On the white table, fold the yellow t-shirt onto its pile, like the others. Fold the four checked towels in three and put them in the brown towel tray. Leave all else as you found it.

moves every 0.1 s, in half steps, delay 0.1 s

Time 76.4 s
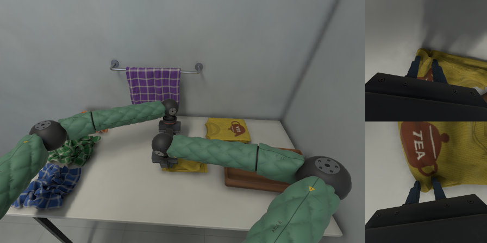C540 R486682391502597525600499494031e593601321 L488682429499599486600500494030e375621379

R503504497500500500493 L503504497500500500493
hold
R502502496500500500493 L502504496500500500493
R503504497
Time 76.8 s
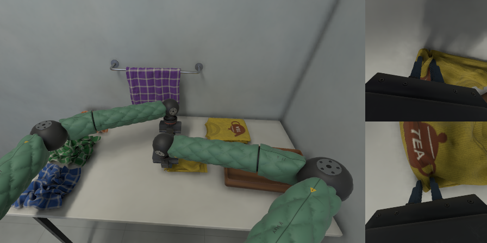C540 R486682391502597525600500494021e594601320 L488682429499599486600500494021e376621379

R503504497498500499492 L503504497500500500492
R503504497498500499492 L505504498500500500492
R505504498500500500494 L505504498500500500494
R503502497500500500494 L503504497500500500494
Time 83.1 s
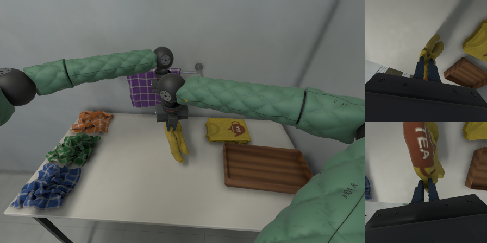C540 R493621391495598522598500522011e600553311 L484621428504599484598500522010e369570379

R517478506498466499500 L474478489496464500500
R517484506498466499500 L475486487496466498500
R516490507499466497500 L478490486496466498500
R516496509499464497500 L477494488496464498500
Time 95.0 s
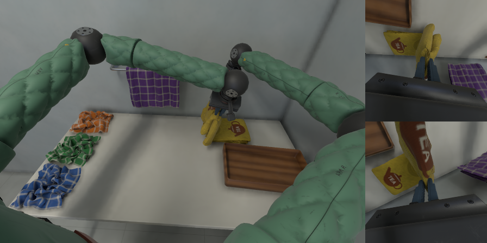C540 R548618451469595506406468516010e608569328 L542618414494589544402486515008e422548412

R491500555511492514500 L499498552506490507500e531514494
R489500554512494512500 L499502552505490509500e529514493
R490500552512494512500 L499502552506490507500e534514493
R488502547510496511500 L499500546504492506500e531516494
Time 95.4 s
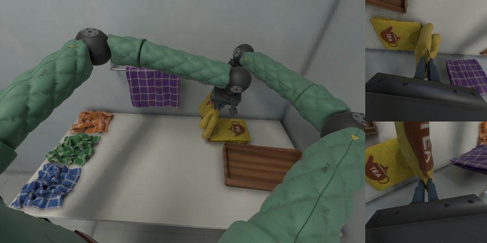C540 R547619463459590511410457508009e604574334 L543619426485587546402480506008e426548411

R489500539509496509500 L497500536504494506500e527516494
R488500527506496505500 L496500529503494503500e524516495
R492498518505498504500 L496498520504496502500
R493496510 L498496510502498501500
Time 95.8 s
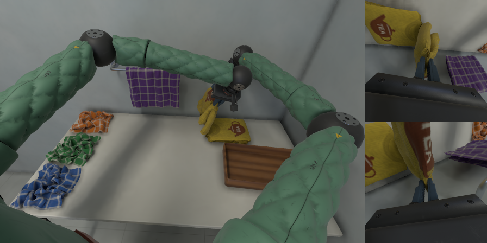C540 R546620472452587515413451503009e599578339 L543620435479585547403476500008e429549410

hold
R498496499502500501500
hold
L496496498
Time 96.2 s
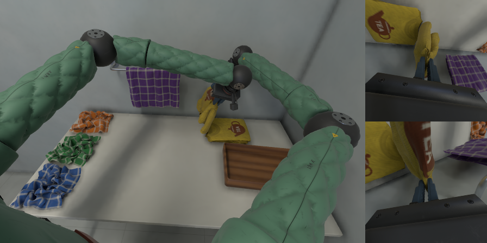C540 R545620474451586516413450502009e598578340 L543620436478585548403475499008e430549410

hold
hold
hold
hold
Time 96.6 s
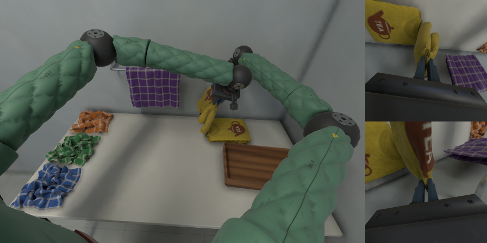C540 R545620474451586516413450502009e598578340 L543620436478585548403475499008e430549410

hold
hold
hold
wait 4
R497502497 L497502497
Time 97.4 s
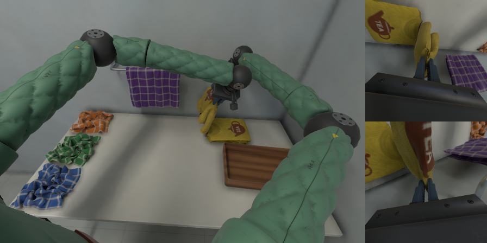C540 R545620474451586516413450502009e599578340 L543620436478585548403475499008e430549410

R497510497497500501500 L499510497500500496500
R501518498496500500500 L502518496499502493500
R502524501496502500500 L501524498500502491500
R505532498496502500500 L503532497500502489500
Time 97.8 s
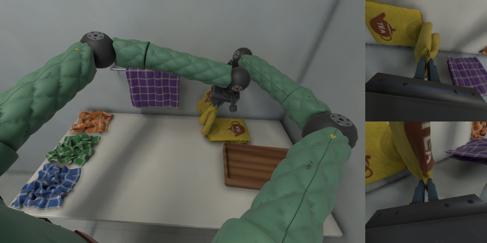C540 R546623474451586515413450503009e598580341 L543623436481586547402478500008e429551411

R509536495496502500500 L508536497499502487500
R515536496496504500500 L515536496499504487500
R521532498497506501500e485520513 L520534496499504487500e510536502
R523532497 L524532495499502487500
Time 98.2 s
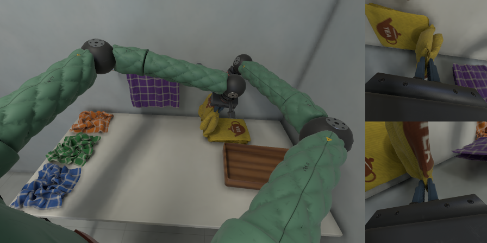C540 R549632473451586513414450507009e598583341 L546632436490588547401487503008e427557413

R526530496497504501500 L526530496500502489500
R526532496497504501500 L526530496500504489500
R525530498497504501500 L525528498500504489500
R525528498498504499500 L525528498499502488500
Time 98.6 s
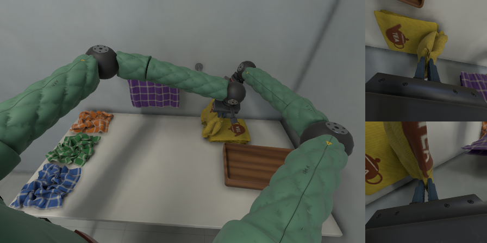C540 R555639473450586513415449510009e599586340 L552639435498588547400495505008e428562413

R525526498498504499500 L528528497499502488500
R528528497498504499500 L528528497500502489500
R528528495499504502500 L528528497500502489500e525534494
R530526496499504502500 L529526498500502489500
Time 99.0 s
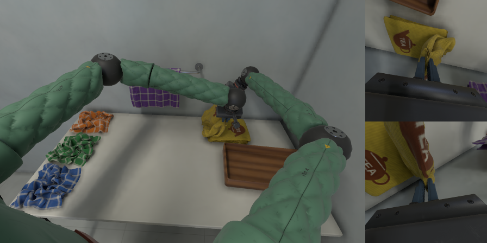C540 R561646473451586513415449514009e599589339 L559646435506588546400503506008e431569413

R529524498498504499500 L530526496500502491500
R529526498499504497500 L528528495500502491500
R528528497499504497500 L528526497500502491500
R530528496499504497500 L529526498500502491500
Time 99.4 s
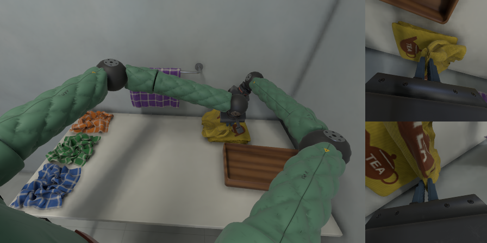C540 R568653472451586513415450517009e600592338 L565653435512588546401509508008e434574411

R532526497497502497500 L533528495500502491500
R532526497497502497500 L532526497501502492500
R529526498500502496500 L530526496501502492500e531536485
R530526496500502496500 L529526498501502494500e531534483
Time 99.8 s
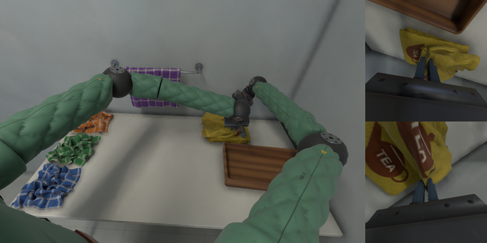C540 R575659472453587512415452519009e599595338 L573659434517587546402515509008e439580410

R530524496500502496500 L530524496501502494500e534536482
R526522496500502496500 L526522496e532536482
R521518498 L521518496500500496500e531536483
R514512498501500498500e468540523 L517512497e527530488
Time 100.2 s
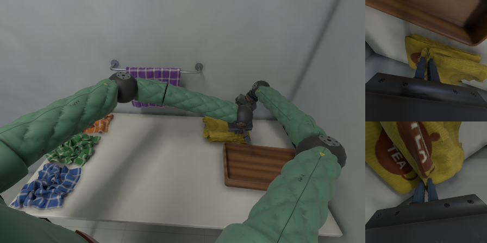C540 R581665471456589513413454520009e599597338 L579665434521587546402518510008e443584407

R510508498501500498500e467550520 L510508498e525526489
L504500500501502498500e520518489
R499498497
hold
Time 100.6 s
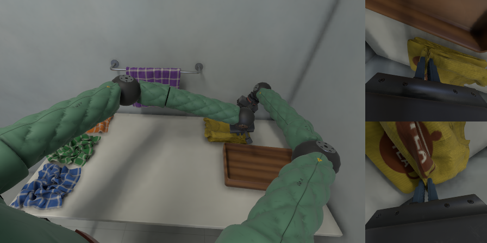C540 R584667471456589513413455520009e598602337 L582667434522586545402519511008e446586406

hold
hold
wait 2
L497496497
hold
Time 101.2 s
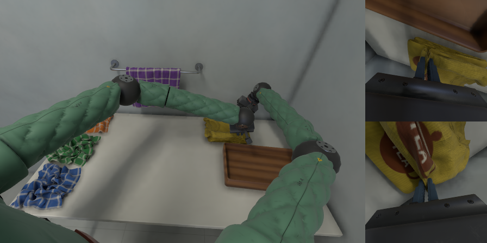C540 R584667471456589513413455520009e598602337 L582667434522586545402519511008e446586406

hold
R501498498499500497500 L501498498
R505500498e471518526 L506500496
R509500495499500497500e473524521 L511502494
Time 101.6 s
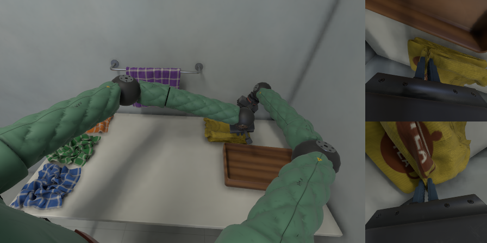C540 R584667471457590512413456520009e598602338 L582667434522586545402519511008e446586406

R514504493500502496500e476526520 L514504493499500497500
R515504496501502494500e475518522 L516504494
R511506494499500493500e473512521 L513506495
R509508495500500491500 L511508494501498503500
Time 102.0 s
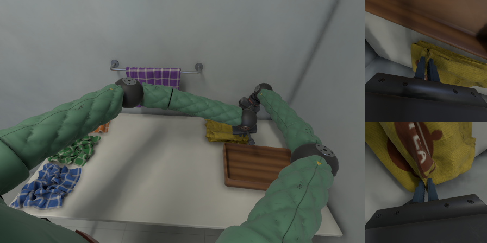C540 R588669471460591512412458521009e598605337 L585669433523586545403520511008e449588404

R509508495500500489500 L511508494
R506506496500500491500 L511506496501500503500
R503504497499502493500 L505504498501500503500
R500500500500502496500
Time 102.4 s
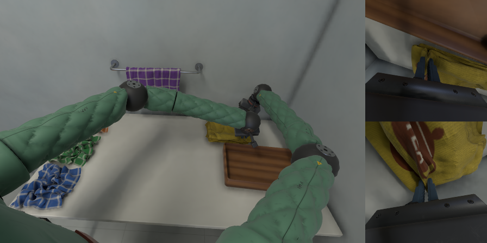C540 R590671470466593512409464521009e598605337 L588671432520587546402518510008e453590402

L498498499
hold
hold
hold
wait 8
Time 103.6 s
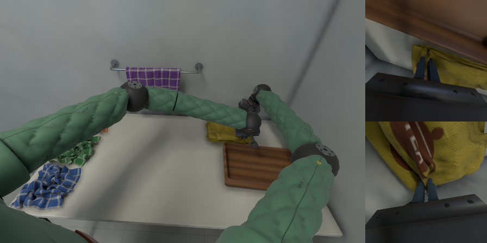C540 R590672470467594512409465521009e598604337 L588672432520587546402517510008e454590401

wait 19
R502496496500500496510 L502498496500500500505
R506498496501500494520 L506498496499500502521
R510496498500500489500 L511496496498500504500
R512494497500500485518 L512496497500500504531
R517492497501502483500 L514494498
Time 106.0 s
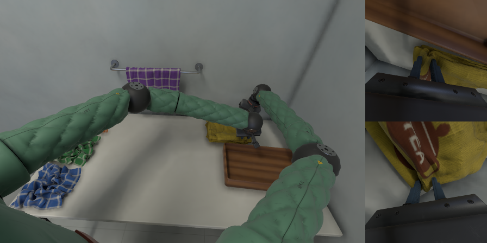C540 R592672470471595512407469521029e598604337 L590672432518587545402516510029e456590400

R521492496503504484500 L517492497499498502500
R523488497503506488500 L521488498
R526484496503506493500 L525486498500500500500
R528488495502504496500 L528488497501502498500e541512468
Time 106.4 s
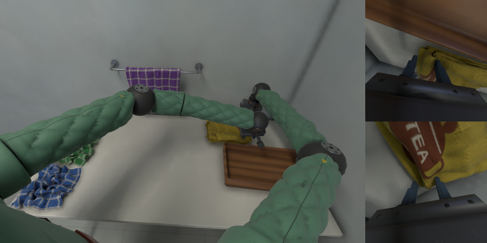C540 R596671470482597514405479523044e600601335 L594671432516588545401514509044e462591396

R528492497 L528492495
R528494497 L528494497502500496500
R525494498 L526494496500500496500
R520486496502500501500 L515488496
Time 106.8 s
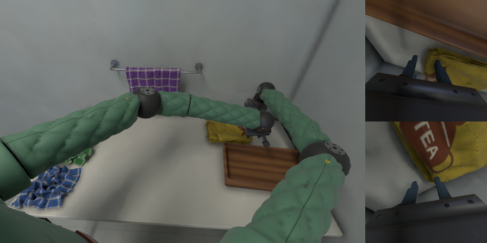C540 R603670469483597515405480525044e601600334 L601670431518587545402515510044e467591392

R510478493 L507482490497502497500
R504470491504500502500 L495474487496502498500
R498466490 L487472485
R496466489 L485470485498500499500
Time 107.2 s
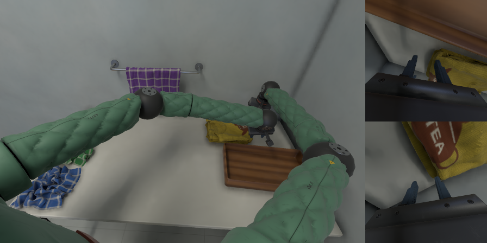C540 R606667468482597516405479524044e603599333 L603667430519588544402517510044e468590392

R491468491502500501500 L484472486e503496499
R493468490 L482472487497500501500
R493468490501500503500 L483472484497500501500
R493468490 L482472486
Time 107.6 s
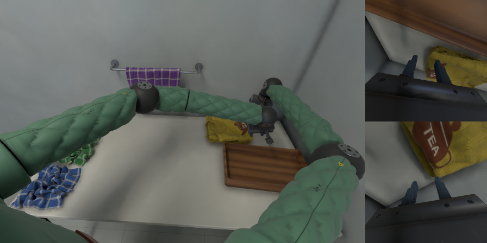C540 R605660466482597517405478524044e606596330 L600662427519588543402517510044e464586395

R491468490502500501500 L482472487498500499500
R491470491 L482474487
R492474492 L484478486
R494478493 L487482490
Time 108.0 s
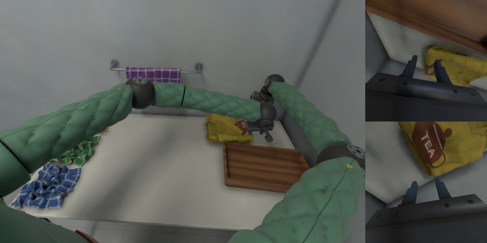C540 R604655465481596518406477524044e608594327 L597657424519589541402517510044e460583398

R496484494 L489486495497500501500
L494492495
R496494498 L497496497500500500500
L497496497
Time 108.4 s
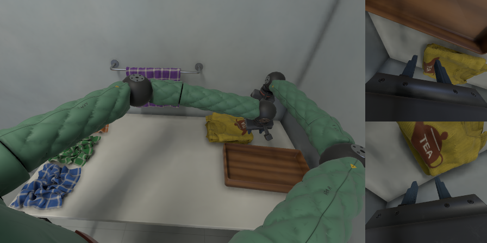C540 R604652464481596518406477524044e609593326 L595654423519589540402517509044e458582399

hold
L496494498
R496486498e482500520 L496486498e518500488
R496470498e482482520 L498470499e518484488
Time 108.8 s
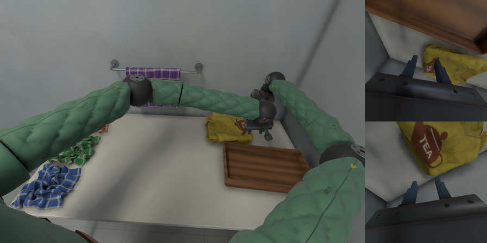C540 R603652464481596518406477524044e609593326 L595654423519589541402517509044e458582399

R497452497e482468520 L499454497e516474488
R497444497e482464520 L497446497e516470489
R496448498e481466522 L495448498e516472489
R496458498e481472522 L496456498e516478489
